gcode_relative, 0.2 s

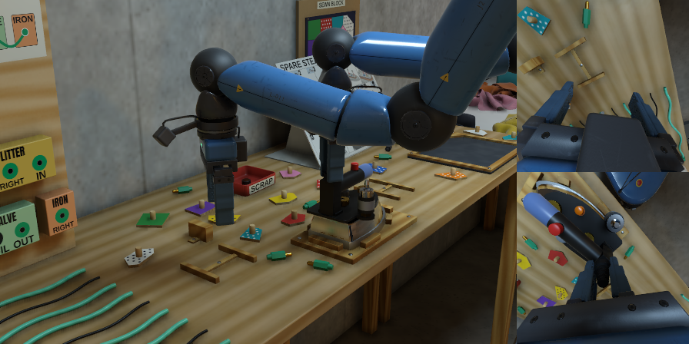R 453 213 155, 0 0 -100, -91 42 0, 24. L 488 442 142, 0 0 -100, -88 48 0, 94. Base. Camera -308 1007 536, 73 -60 -33, -64 -77 -2

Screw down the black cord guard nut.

T1 G91 G1 X-0.4 Y-0.1 Z-0.1 A0.0 B0.0 C-24.0 S15.5
